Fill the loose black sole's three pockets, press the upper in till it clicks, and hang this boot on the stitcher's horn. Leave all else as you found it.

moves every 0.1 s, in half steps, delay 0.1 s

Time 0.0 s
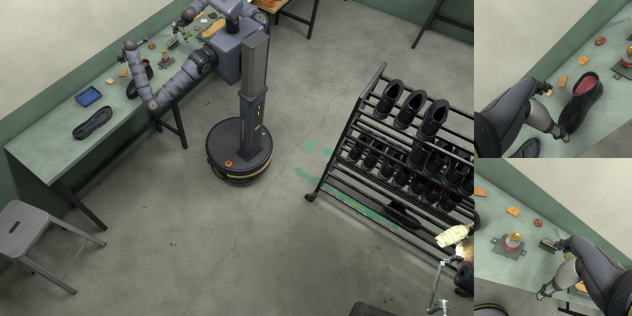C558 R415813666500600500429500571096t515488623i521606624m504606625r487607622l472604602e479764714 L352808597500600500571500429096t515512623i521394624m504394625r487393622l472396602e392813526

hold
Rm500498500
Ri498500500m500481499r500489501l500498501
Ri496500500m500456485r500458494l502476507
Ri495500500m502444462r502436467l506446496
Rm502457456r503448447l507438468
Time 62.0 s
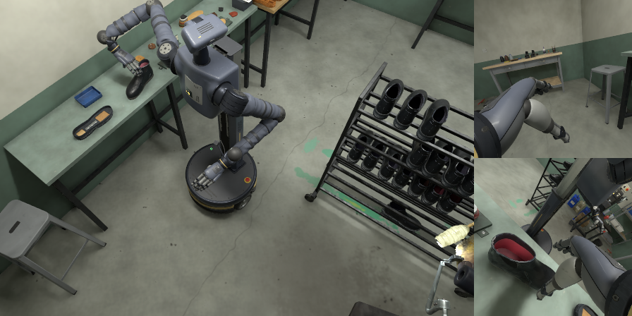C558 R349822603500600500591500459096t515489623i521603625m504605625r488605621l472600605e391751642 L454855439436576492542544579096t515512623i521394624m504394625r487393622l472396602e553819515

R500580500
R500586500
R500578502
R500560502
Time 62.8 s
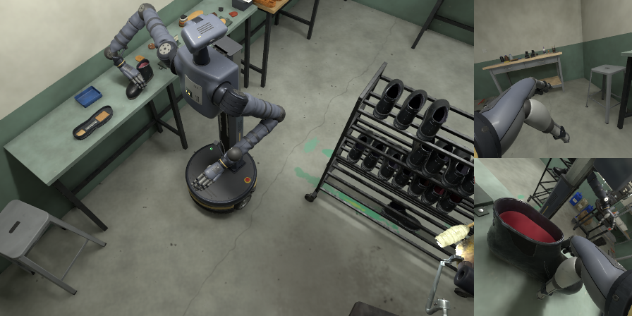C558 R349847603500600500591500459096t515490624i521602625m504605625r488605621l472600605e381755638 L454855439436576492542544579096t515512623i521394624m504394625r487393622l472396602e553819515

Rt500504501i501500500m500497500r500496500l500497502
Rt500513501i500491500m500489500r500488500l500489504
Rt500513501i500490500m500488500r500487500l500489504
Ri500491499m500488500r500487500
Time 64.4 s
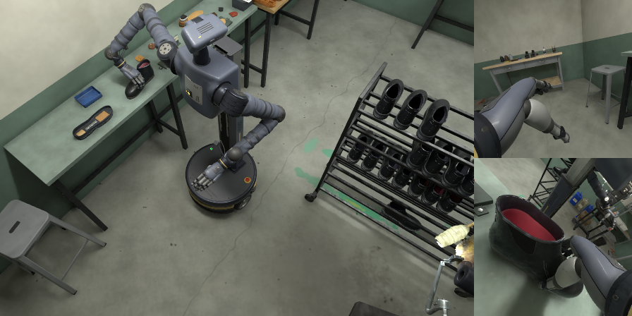C558 R349848603500600500591500459065t516504626i520583625m504585625r487586621l472583610e381755638 L454856439436576492542544579096t515512623i521394624m504394625r487393622l472396602e553819515

R500492500t502560484i500463490m500481496r501492500
R500482500
R500462500l500498500e521496510
R498442498500502500500e528496513
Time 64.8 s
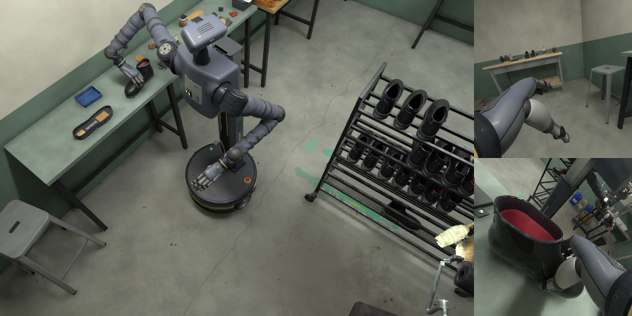C558 R349845603500600500591500459065t516503626i521582625m504584625r488585622l473582610e382755638 L454855439436576492542544579096t515512623i521394624m504394625r487393622l472396602e553819515

R488434486500516500500
R473434469498532502500
R461442457498544502500
R454450450498552502500
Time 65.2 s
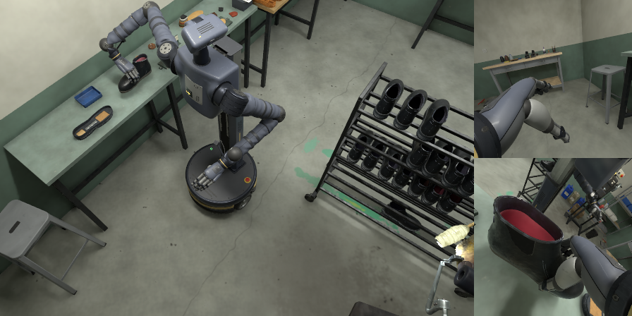C558 R345831598499600499584501445065t516503626i521582625m504584625r488585622l473582610e387754640 L454855439436576492542544579096t515512623i521394624m504394625r487393622l472396602e553819516

R452456447497554504500
R454456448497554504500
R456456450497552504500t501561484m501482496l500498500
R457458452497550504500
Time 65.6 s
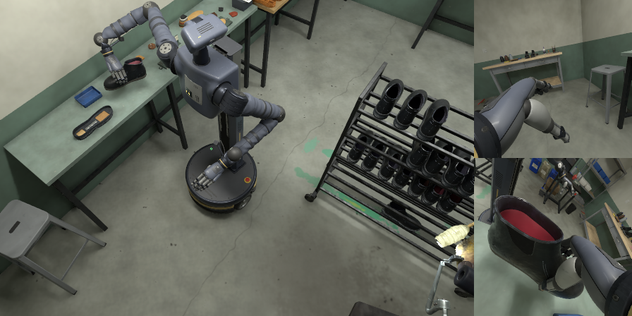C558 R334822587496600498555501417065t516503626i521582625m504584625r488585622l473582610e387754640 L454855439436576492542544579096t515512623i521394624m504394625r487393622l472396602e553819515

R464464460497542504500
R471472467499534504500
R481480479500524502500
R488488486500514502500
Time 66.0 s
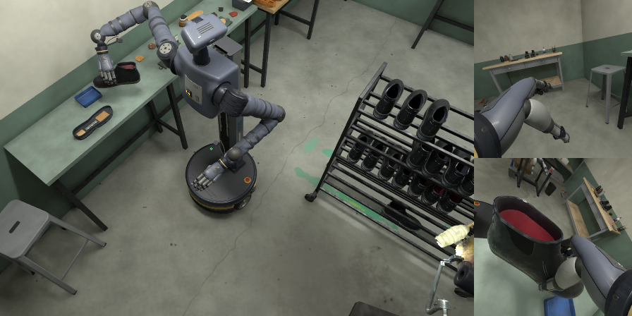C558 R327815579493600499529501404065t516503626i521582625m504584625r488585622l473581609e386753640 L454855439436576492542544579096t515512623i521394624m504394625r487393622l472396602e553819515

R495494493
R498496498500502500500
Rt500561485l501497500
hold
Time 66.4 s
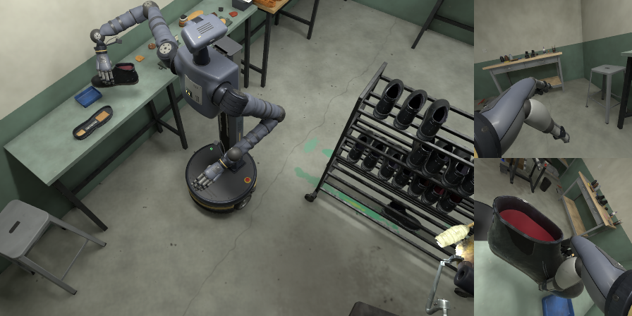C558 R326814578493600499524501403065t516503626i521582625m504584625r488585622l473581609e386753640 L454855439436576492542544579096t515512623i521394624m504394625r487393622l472396602e553819515

hold
B493500500
B479500500
B463500500
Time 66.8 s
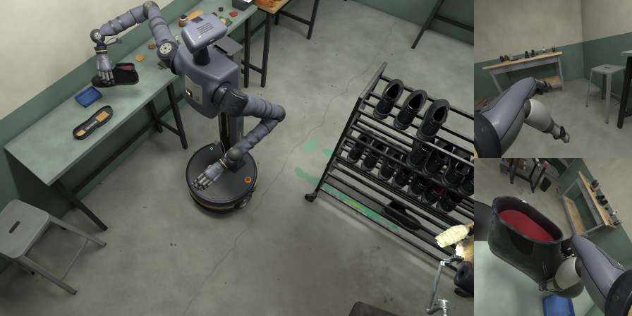C558 R326814578493600500525501403065t515503626i521582625m504584625r488585622l473581609e387753641 L455856440436576492542543579096t515512623i521394624m504394625r487393622l472396602e554819516

B452500500
B449500499
B455500499
B469500500
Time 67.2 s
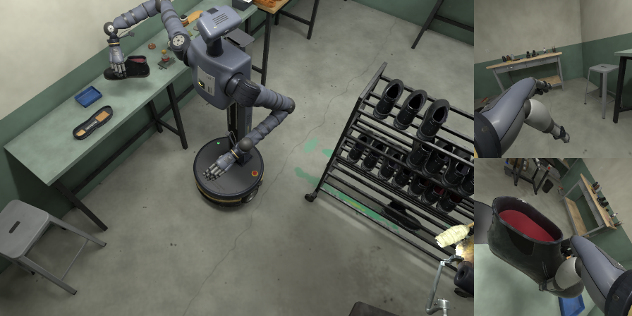C558 R342814594492600499524501403065t515503626i521582625m504584625r488585622l473581609e400753654 L470855455436576492542544579096t515512623i521394624m504394625r487393622l472396602e567819529

B486500500
hold
hold
hold
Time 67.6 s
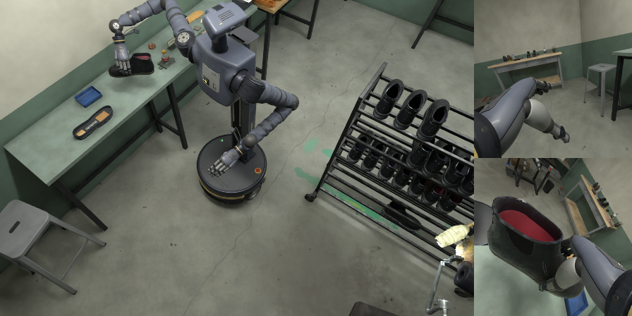C558 R345814598493600499524501403065t515503626i521582625m504584625r488585622l473581609e406753660 L473856459436576492542544579096t515512623i521394624m504394625r487393622l472396602e572819535

hold
hold
hold
hold
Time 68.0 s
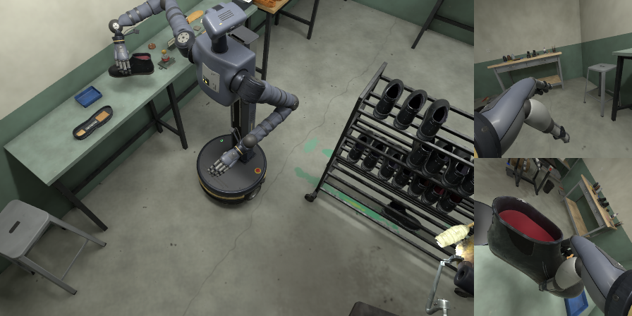C558 R345814598493600499524501403065t515503626i521582625m504584625r488585622l473581609e406753660 L473855459436576492542544579096t515512623i521394624m504394625r487393622l472396602e572819535

R495500495500504500500
R493500491500510500500
R487502484500520500500
R478506474500530500500
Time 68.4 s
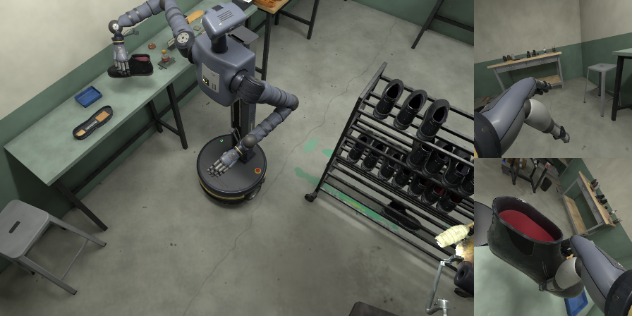C558 R344814596493600500519501402065t515503626i521582625m504584625r488585622l473581609e405753660 L473855459436576492542544579096t515512623i521394624m504394625r487393622l472396602e572819535

R469510464500540500500t500560485m501482497l499497500
R463510457500548500500
R459510455500554500500
R457512452500556500500l500500501
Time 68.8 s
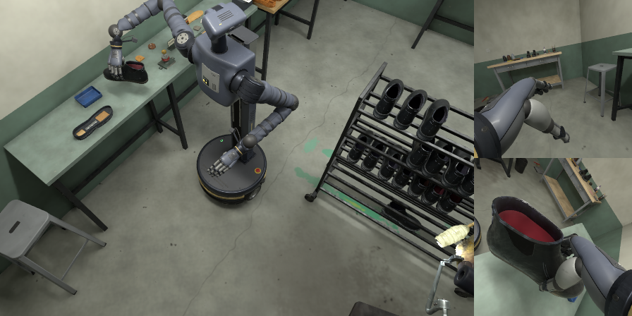C558 R335817587493600503483501402065t515502626i522581625m505584625r488585622l472581609e401751657 L473855459436576492542544579096t515512623i521394624m504394625r487393622l472396602e572819535

R455512452500556500500
R456512450500556502500l500498500
R456512450500556502500
R458512450500556502500
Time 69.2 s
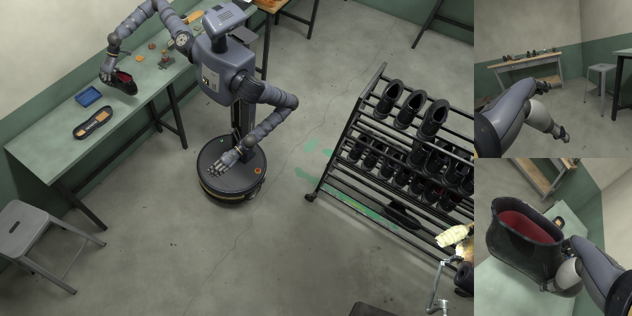C558 R327820579495600505448502414065t514502626i522581625m505584625r488586622l473582609e395750654 L473855459436576492542544579096t515512623i521394624m504394625r487393622l472396602e572819535

R455514452500558500500t503560485l500496500
R453512452500558500500l500498501
R453512452500558502500
R453512452502558502500
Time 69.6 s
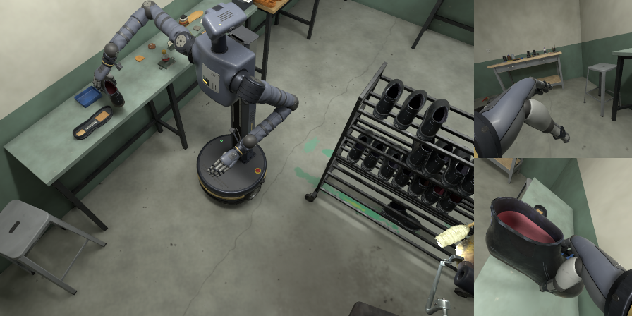C558 R318823568498600506418502443065t514502626i522581625m505584625r488586622l473582609e384756646 L473855459436576492542544579096t515512623i521394624m504394625r487393622l472396602e572819535

R453512452502558502500
R453510452500558502500
R455512452500558502500t504560486e447562416
R455512454502558500500e450550409
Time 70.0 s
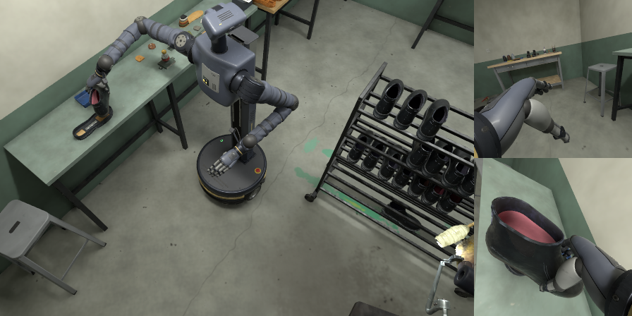C558 R308826558500600507402501482065t514502626i522581625m505584625r488586622l473582610e372771633 L473855459436576492542544579096t515512623i521394624m504394625r487393622l472396602e572819535

R455512454502556500500e456546401
R455510452502556500500
R457512454502556500500
R459510457502552502500
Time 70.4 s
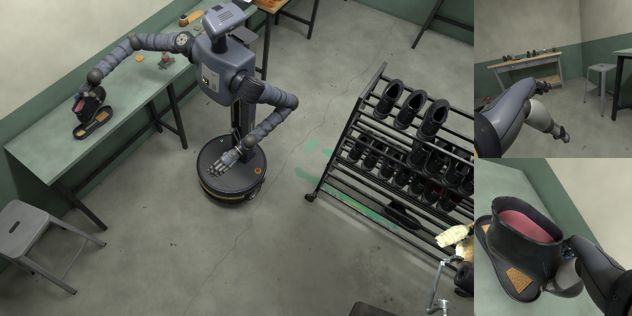C558 R298829548503600507403502524065t514502626i522581625m505584625r488585622l473582610e362781612 L473855459436576492542544579096t515512623i521394624m504394625r487393622l472396602e572819535

R466510462502544502500
R474506471500534500500t505560486
R485502483500524500500
R491500490500514502500
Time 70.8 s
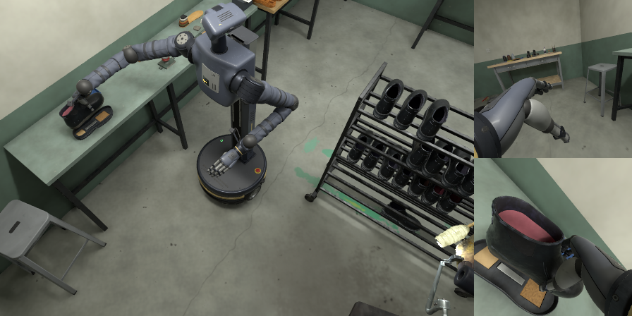C558 R292831540505600506415502552065t515502626i522581625m505583625r488585622l473581610e359785592 L473856459436576492542544579096t515512623i521394624m504394625r487393622l472396602e572819535

R497500495
R498498498500502502500
hold
hold
